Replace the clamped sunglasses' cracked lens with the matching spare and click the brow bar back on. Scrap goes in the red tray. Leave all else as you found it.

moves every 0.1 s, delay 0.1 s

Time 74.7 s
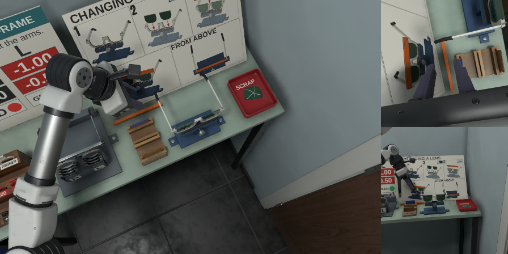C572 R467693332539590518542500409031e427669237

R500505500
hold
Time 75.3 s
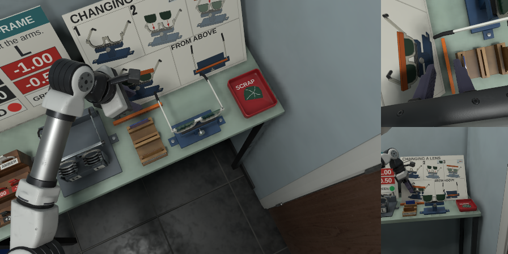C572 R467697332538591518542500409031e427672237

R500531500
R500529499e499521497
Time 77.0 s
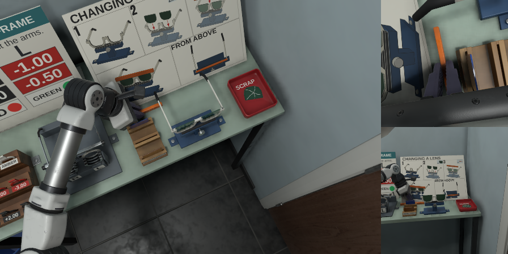C572 R467717332538591518542500409008e426683235

R497479498
R492470497
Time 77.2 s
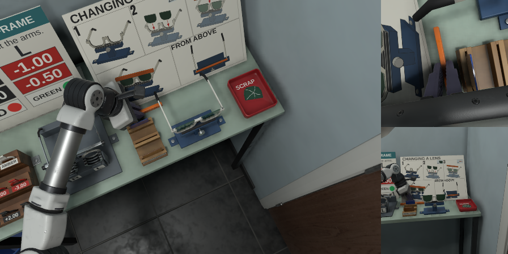C572 R467716332538591518542500409008e426682235

R488466495
R489462495
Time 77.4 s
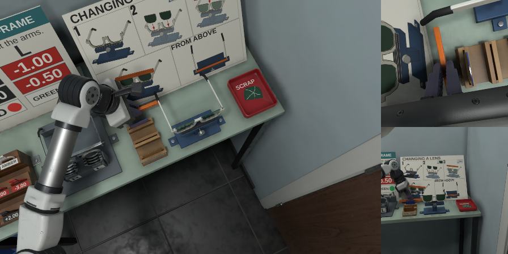C572 R465710331538591518542500409008e425679235

R493458496
R498457498
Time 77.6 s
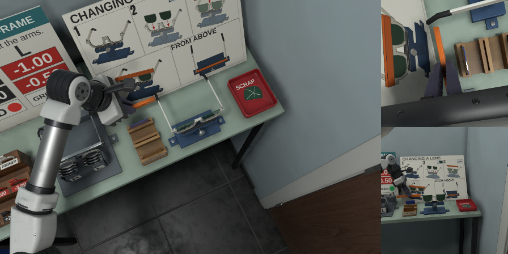C572 R463702330539591518542500409008e425675234

R505459499
R521472496
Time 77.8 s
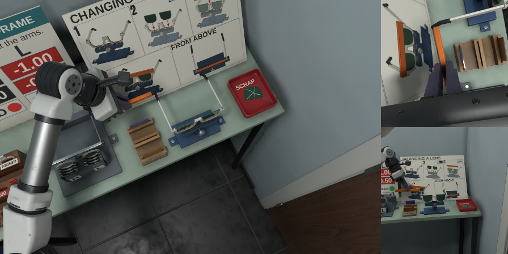C572 R462693330539591518542500409008e425670235

R537486493
R548496490
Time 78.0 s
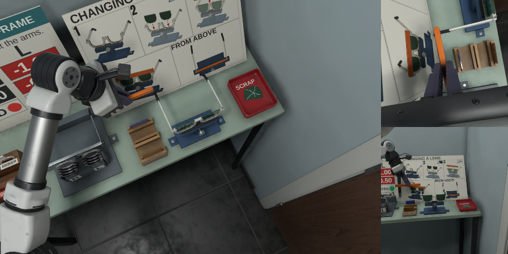C572 R466686329538591518542500409008e426666236

R553500489
R555501488
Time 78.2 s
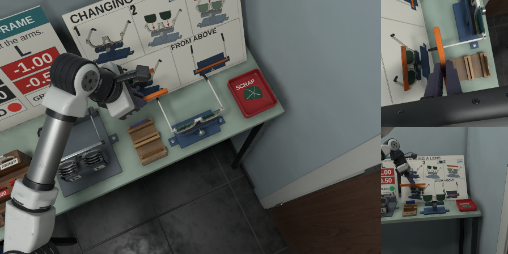C572 R475685327538591518542500409008e427666237

R556501488
R553501489
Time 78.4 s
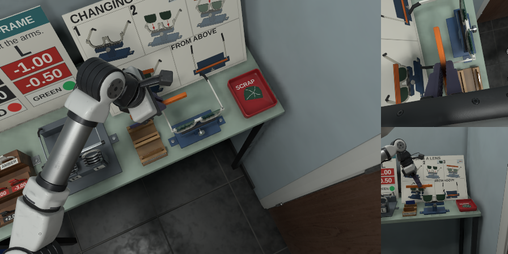C572 R487685324538591518542500409008e428666238

R547502490
R532508493
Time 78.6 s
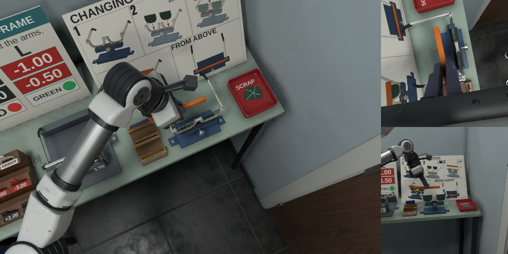C572 R498685322538591518542500409008e430665241

R518513496
R506511498
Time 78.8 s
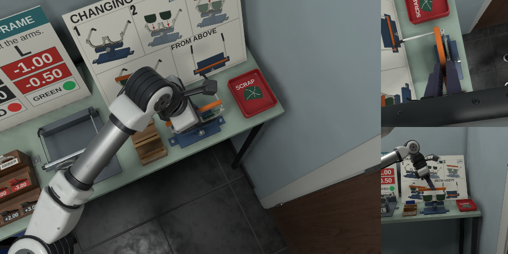C572 R506686320538591518542500409008e432665242

hold
hold
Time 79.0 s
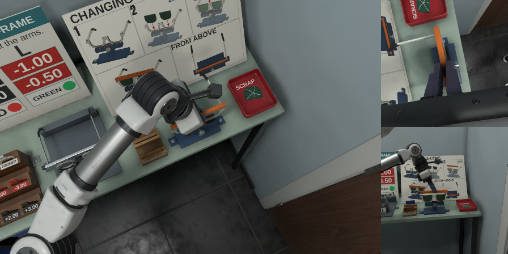C572 R508689320538591517541500409008e432667243

R500500500
hold
R500504500
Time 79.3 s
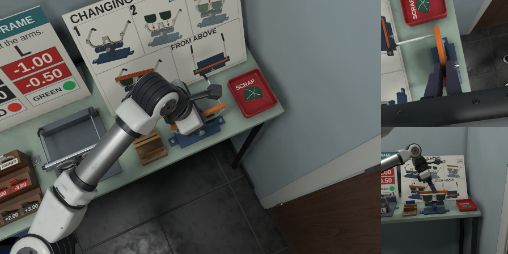C572 R508689319538591517542500409008e432667243

R499509500
R499512500e497510500
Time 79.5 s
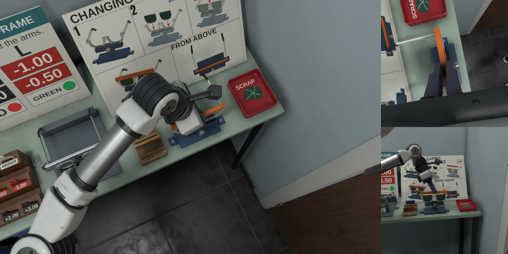C572 R508690319538591517541500409008e432667243

R500511500
R500511500
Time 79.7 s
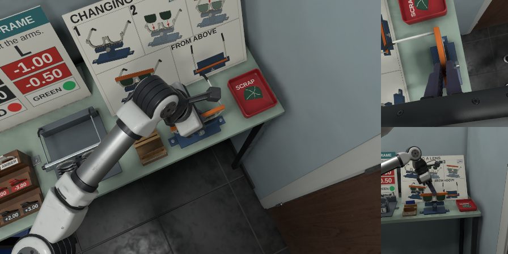C572 R508692319538591518542500409008e432669242

R500515500
R500516500
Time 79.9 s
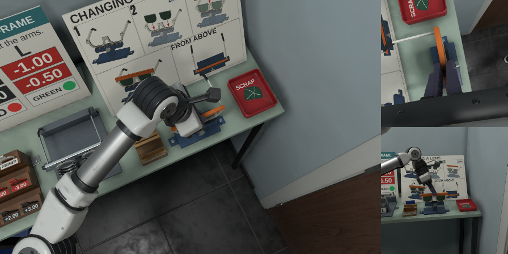C572 R508693319539590518542501409008e432670242

hold
hold
R500510500
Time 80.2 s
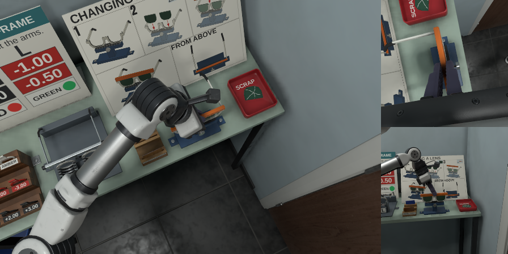C572 R508693320539590519542501409008e431670242

R500506500
R500501500
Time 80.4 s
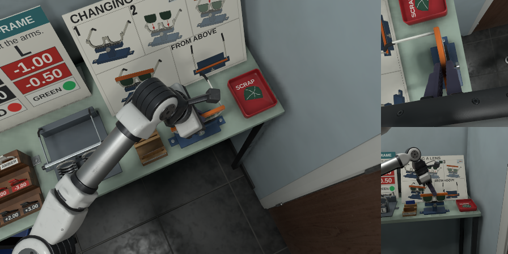C572 R508693320539590519542501409008e431670242

R500498500
R500497500
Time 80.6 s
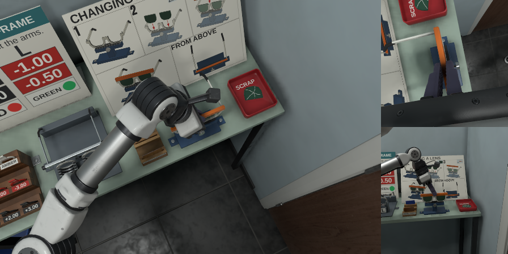C572 R508693320539590518542500409008e431670242

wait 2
R499497500500500501517
hold
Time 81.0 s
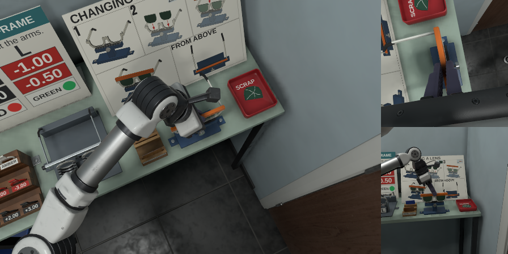C572 R508693320539590518542500409008e432670242

hold
hold
hold
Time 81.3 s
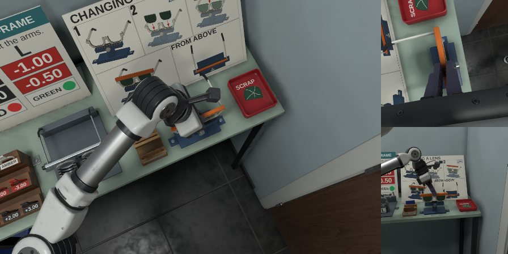C572 R508693320539590518542500409012e432670242

hold
R500496500500500500540
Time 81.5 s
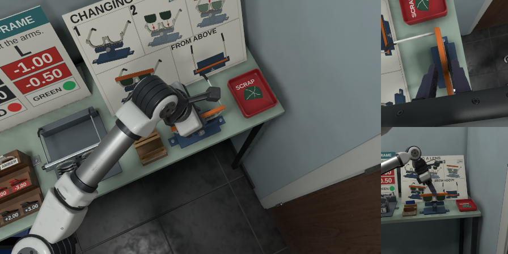C572 R507692320539591518542500409025e432669242

R500485499500500500540
R501473495500500500540
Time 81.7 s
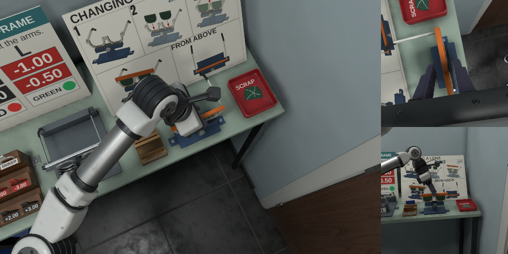C572 R507692320538591518542500409032e432669242

R502465487500500500540
R502464477500500500540
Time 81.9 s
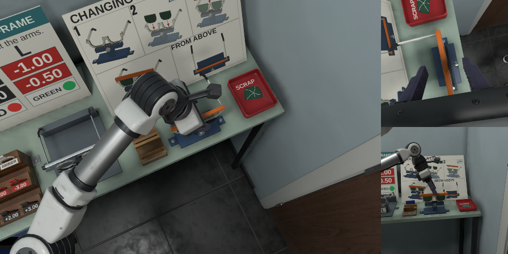C572 R508686319539591518542500409068e432666242

R502467469500500500528
R503474469
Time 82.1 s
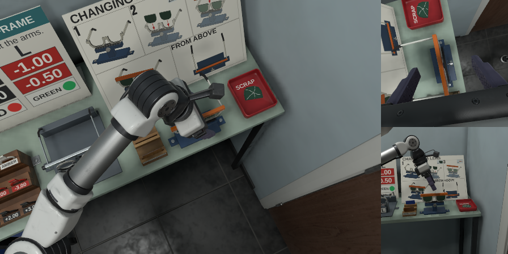C572 R508678314538591518542500409096e431662241

R502481476
R501488485
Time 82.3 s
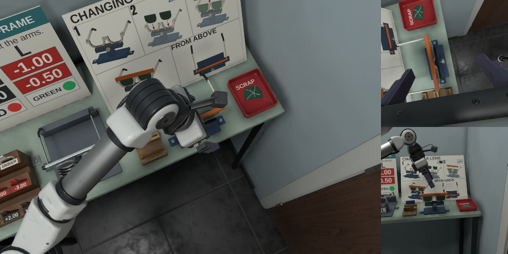C572 R508672307538591518542501409110e429659238

hold
hold
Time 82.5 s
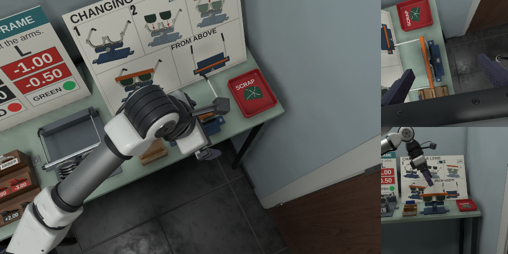C572 R509670304538591518542500409110e428657237

hold
hold
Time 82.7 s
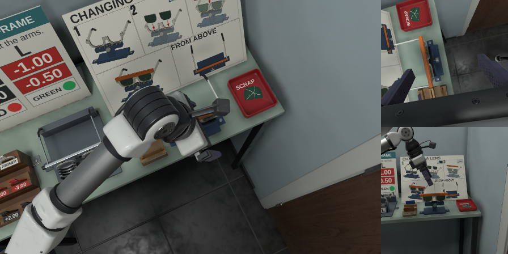C572 R509669303538591518542500409110e428657237

hold
hold
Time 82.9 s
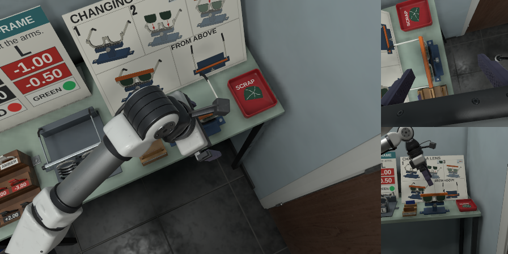C572 R509669304539591518541500409110e428657237

hold
hold
